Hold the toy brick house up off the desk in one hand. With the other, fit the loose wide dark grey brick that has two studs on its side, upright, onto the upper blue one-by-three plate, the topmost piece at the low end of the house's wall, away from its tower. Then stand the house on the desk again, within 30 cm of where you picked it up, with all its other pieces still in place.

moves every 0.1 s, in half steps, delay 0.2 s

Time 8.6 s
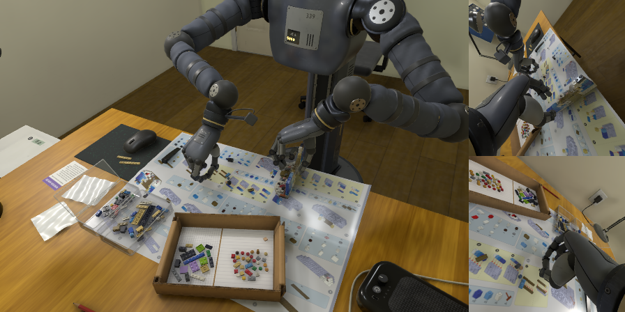C540 R470649404496600496430494429001t518534607i518556609m506545563r490542556l478542551e453595496 L526635395489597477591500459031t515476624i524430625m507430625r490460566l479461559e623619407

R481496512500536500500
R481500514500536500500
R479498513501536501500
R481500512501536501500
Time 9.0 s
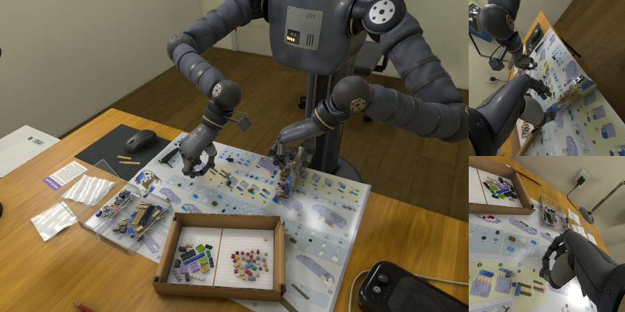C540 R466648407495600497413494450001t518534607i518556609m506545563r490542556l478542551e455597494 L526635395489597477591500459031t515476624i524430625m507430625r490460566l479461559e623619407

R481502512500536500500e511486485
R479504513500536500500e509484486
R481504512501536499500e514486482
R484506512501536499500e515486481
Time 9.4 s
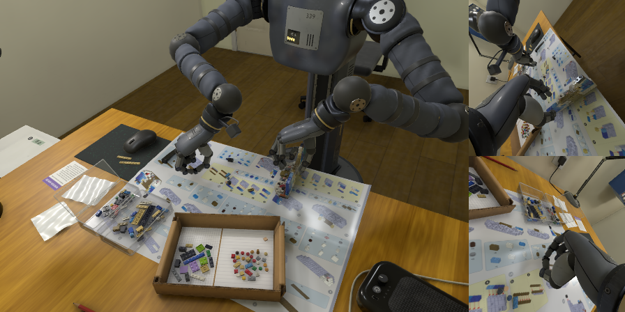C540 R461648410494600498403494478001t518534607i518556609m506545563r490542556l478542551e457595491 L526635395489597477591500459031t515476624i524430625m507430625r490460566l479461559e623619407

R484506512500536500500e515488481
R485508510500536500500e520500480
R485510510501536501500e522502480
R488512508500536500500e522494480
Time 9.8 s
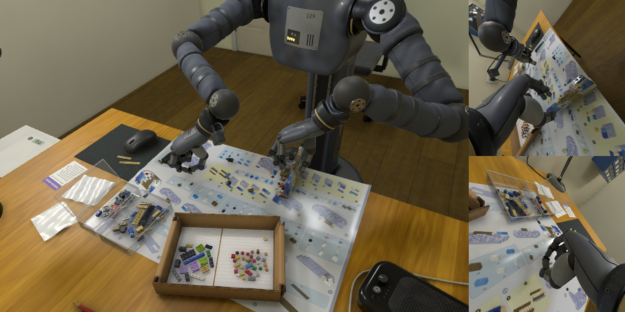C540 R458650412494600500400494502001t518534607i518556609m506545563r490542556l478542551e461593488 L526635395489597477591500459031t515476624i524430625m507430625r490460566l479461559e623619407

R488512508500536500500
R490512506500534500500
R491516505500528500500
R494516502500518500500
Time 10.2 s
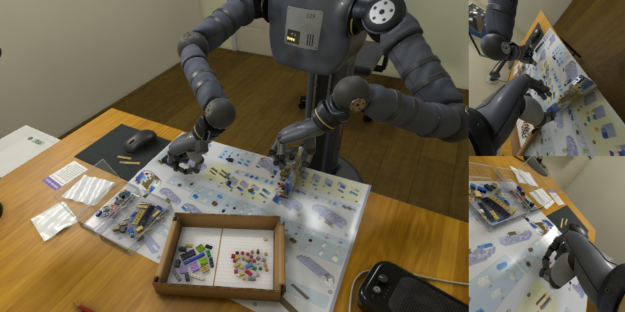C540 R456652414495600501404494528001t518534607i518556609m506545563r490542556l478542551e466593484 L526635395489597477591500459031t515476624i524430625m507430625r490460566l479461559e623619407

R499516501500508500500
R499510501
R499504501
hold
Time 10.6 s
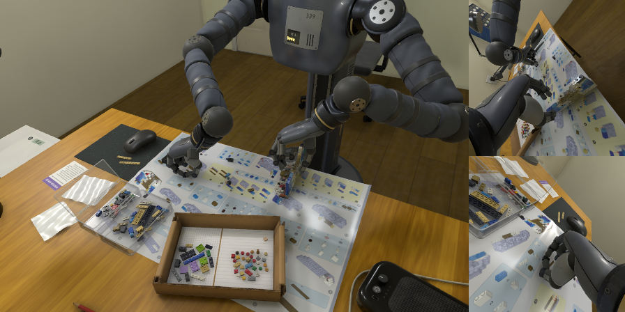C540 R455655414495600502407494537001t518534607i518556609m506545563r490542556l478542551e468595482 L526635395489597477591500459031t515476624i524430625m507430625r490460566l479461559e623619407

hold
Rt500504498i501494497
Rt500501499i500498499
Rt500499500i500501500
Rt500497501i500503500
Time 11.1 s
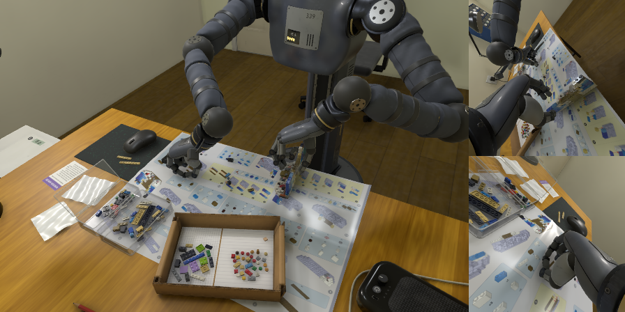C540 R455655414495600502407494536001t518534607i518556609m506545563r490542556l478542551e468595482 L526635395489597477591500459031t515476624i524430625m507430625r490460566l479461559e623619407

Rt500496501i499504500
Rt500495501i499506500m500500501
Rt499491499i498511499m500499505r500498503l500499501
Rt499493499i499509499m500499506r500498506l501498505
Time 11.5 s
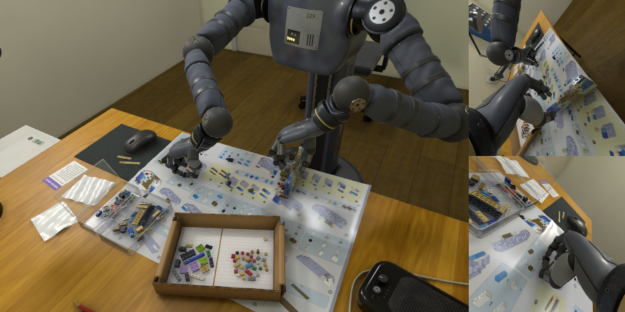C540 R455656414495600502407494536007t518530607i518560609m506545563r490542556l478542551e468595482 L526635395489597477591500459031t515476624i524430625m507430625r490460566l479461559e623619407

Rt499494499m500500506r500499505l500498504
Rt499500500m500500506r500500503l501499506
Rt500501500m500499505r500500502
Rt500502500m500499504r500500502l501499504
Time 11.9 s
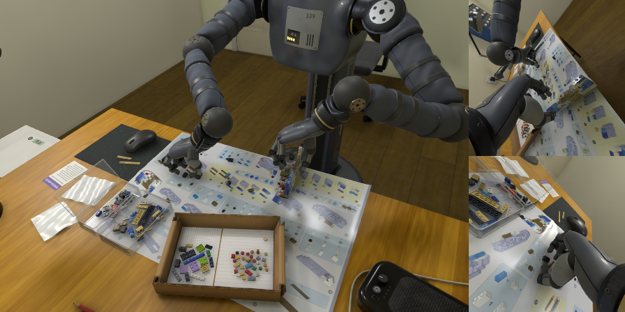C540 R455656414495600502407494536018t517523606i517569608m506544570r490540562l478540555e468595482 L526635395489597477591500459031t515476624i524430625m507430625r490460566l479461559e623619407

R500498500r500500502l500500502
R500488500r500500502
R500480500499494499500r500500502l500500501
R500482500496482498500r500500502
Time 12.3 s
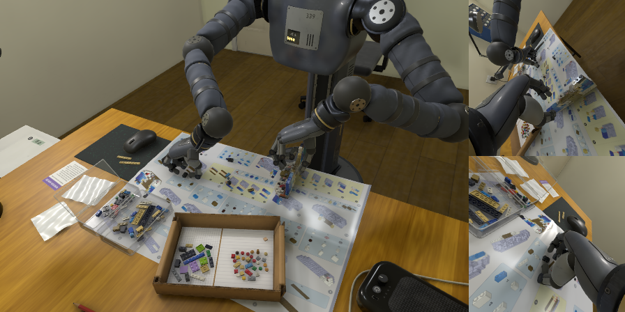C540 R455655414495600502407494536016t517525606i517569608m506543574r490540564l479539559e468595482 L526635395489597477591500459031t515476624i524430625m507430625r490460566l479461559e623619407

R499488501492472497500
R499492501490468495500
R499494501489466494500
R499494501489466497500
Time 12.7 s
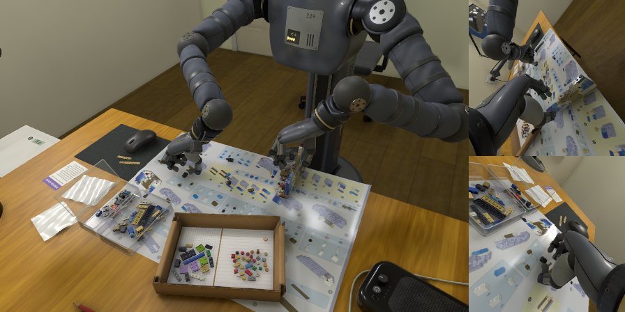C540 R455652414497600497403497522016t517525606i517569608m506543574r490540566l478539560e460592488 L526635395489597477591500459031t515476624i524430625m507430625r490460566l479461559e623619407

R499494501489466497500
R500496500490466495500
R499496501490466495500
R499498501490466495500
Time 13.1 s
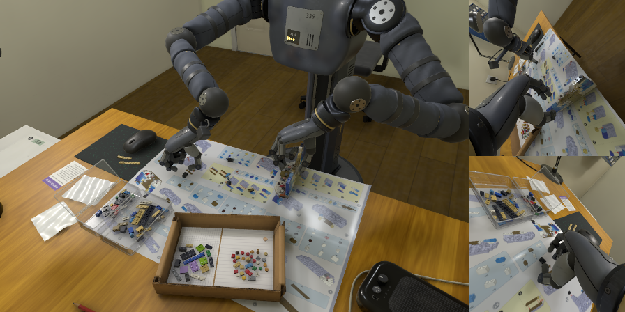C540 R455651414502599488400502494016t517525606i517569608m506543574r490540566l478539560e452591496 L526635395489597477591500459031t515476624i524430625m507430625r490460566l479461559e623619407

R499498501489466494500
R500498500489466494500
R499498499489466497500
R499500499489466497500
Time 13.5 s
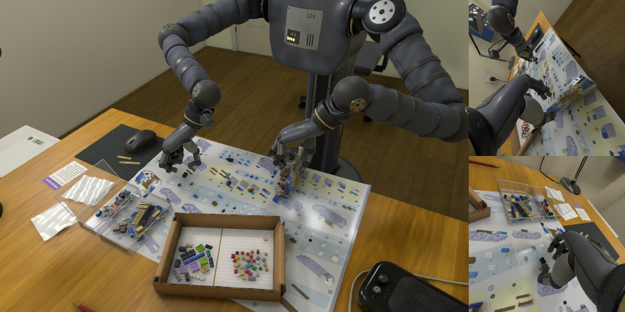C540 R455650413509598483404504472016t517525606i517569608m506543574r490540566l478539560e445591505 L526635395489597477591500459031t515476624i524430625m507430625r490460566l479461559e623619407

R499502501489466494500
R499500501489466494500
R499500501490466495500
R499502499489466497500
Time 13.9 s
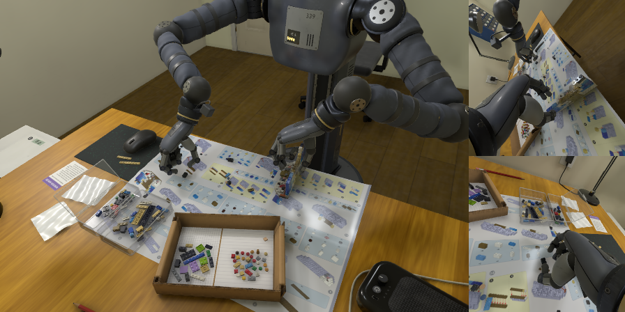C540 R455650413517596479415504448016t517525606i517569608m506543574r490540566l478539560e441592513 L526635395489597477591500459031t515476624i524430625m507430625r490460566l479461559e623619407

R499502499490466495500
R500502500489466494500
R499502501489466494500
R499504501490468495500
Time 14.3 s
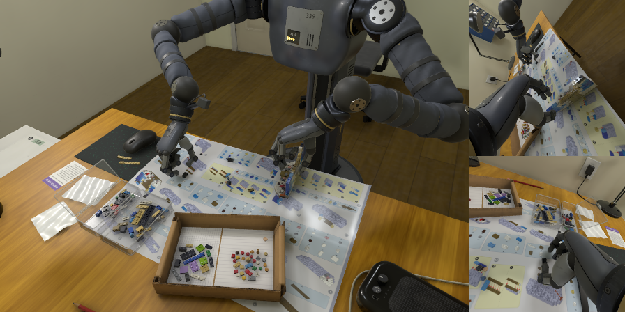C540 R455650413526594478431502428016t517525606i517569608m506543574r490540566l478539560e438592520 L526635395489597477591500459031t515476624i524430625m507430625r490460566l479461559e623619407

R499502499489468497500
R500502497489466497500
R499500499490468495500
R497498500495482497500
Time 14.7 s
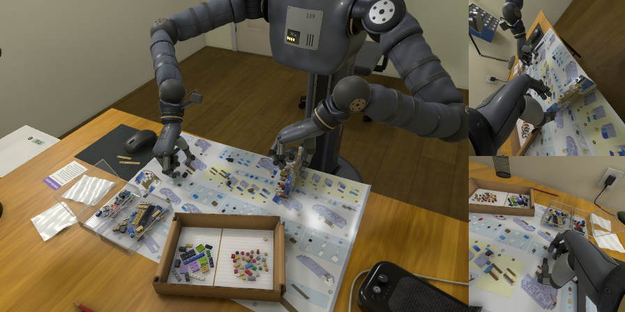C540 R456651413536591478454497411016t517525606i517569608m506543574r490540566l478539560e437593523 L526635395489597477591500459031t515476624i524430625m507430625r490460566l479461559e623619407

R499500501497494500500
hold
hold
R501510499500498500500 L501518501t500496500i500504500m500504500
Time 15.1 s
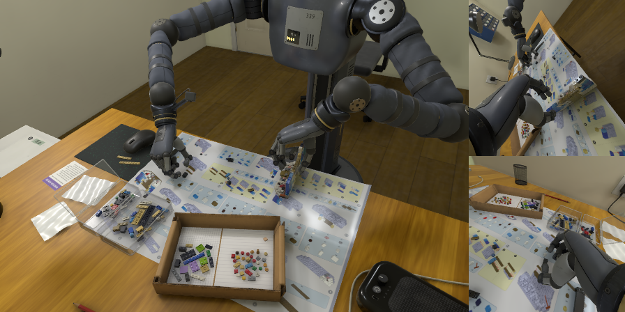C540 R455651413538590479461495408016t517525606i517569608m506543574r490540566l478539560e437593524 L526635395489597477591500459031t515476624i524430625m507430625r490460566l479461559e623619407

R504518499500494500500 L500536503500498500500t500495499i500502499m499502499
R504520499 L501538501t500497500i500502500m500503500
R501516499 L501530501t500495499i500502499m500502499
R500510500 L503522503t501488497i499506499m500506498r500500497l500500498
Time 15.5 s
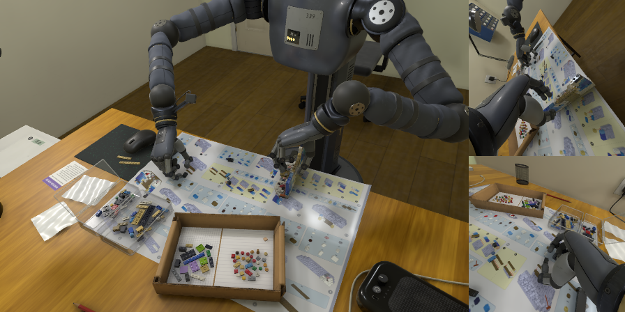C540 R456653413539590480464495407016t517525606i517569608m506543574r490540566l478539560e437595523 L526640396490597477591500459025t515473624i524433625m506433625r490460566l479461559e624621408

L501516501t500499500i500499500m499500500r500501500l499500500
L500510500t501494499i500502500m500503500r500500499l500500499
Lt499507502i501498501m500498502r500500502l500500501
Lt500499500i500501500m500501500r500499500
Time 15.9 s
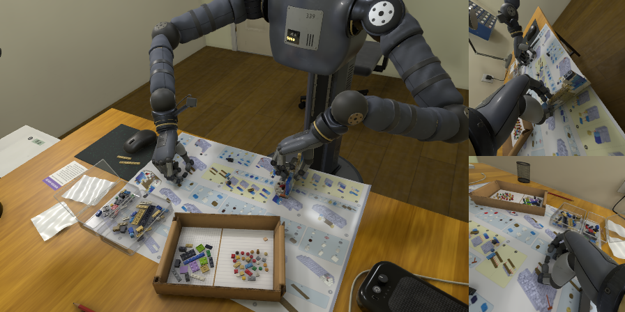C540 R456655412539590480464495407016t517525606i517569608m506543574r490540566l478539560e438595523 L527644396489597477591500459017t515467623i523435625m506435624r490460565l478461559e625622410

Lt499506502i500499501m500498501r500500501
Rt501504500i501496500 Lt500498501i500502501m500503501
Rt501505500i501495500 Lt500498501i500503501m500504501
Lt500495500i500505500m500505500
Ri500495500 Lt500495500i500507500m500506500
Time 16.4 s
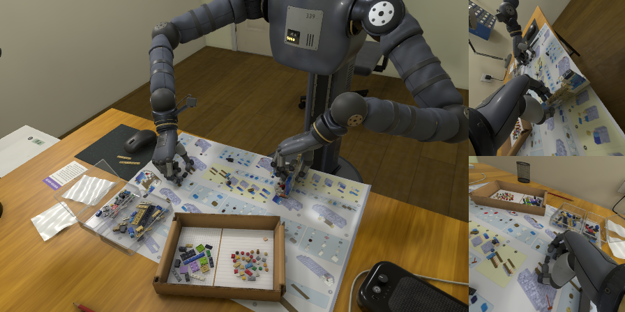C540 R456655412539590480464495407013t517527606i517567608m506543574r490540566l478539560e438595523 L526644396490597477591500459018t515469625i524436626m506436626r490460566l479461559e625622410

Rt500501500i500495500 Lt500495500i500506500m500506500
Rt499501500i500495500 Lt500495500i500506500m500505500
Rt500502500i501495500 Lt500500499i500507499m500501499
Rt500504500i501495500 Lt500495498i500503499m500504498
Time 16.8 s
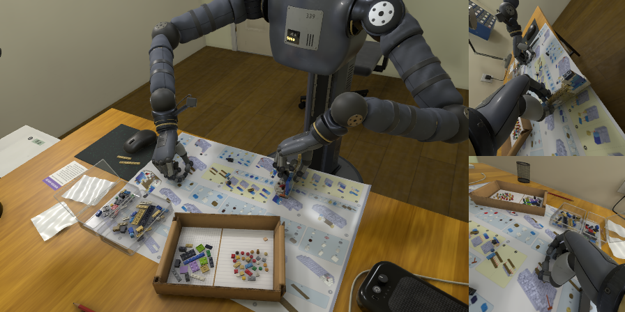C540 R456655412539590480464495407007t518530606i518561608m506543574r490540566l478539560e438595523 L526644396489597477591500459007t515465625i524443626m506442626r490460566l479461559e625622410

Rt500504500i501495500 Lt501486495i498506497m500507496r500500498l500500499
Rt500501499i500498498 Lt502480493i498506497m499509496r500500497l501500497
Rt500503498i500496497m500500498r500500498l501500498
Rt501506496i501494495m500500497r500500497l501500497 Lt502483494r500500497l501499497
